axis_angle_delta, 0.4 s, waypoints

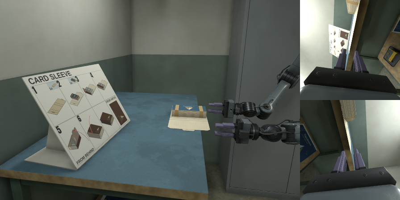R 565 -225 0, 100 0 0, 0 -1 100, 26. L 564 99 1, 100 0 0, 0 0 -100, 25. Base. Camera 704 993 359, 17 -95 -26, -99 -17 0

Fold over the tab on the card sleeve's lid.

right position: 2.1 0.0 0.0; rotation: -0.88 0.48 0.00 0.1
left position: 2.1 0.0 0.0; rotation: 0.88 0.46 0.10 0.1
base: 0.0 0.0 0.0
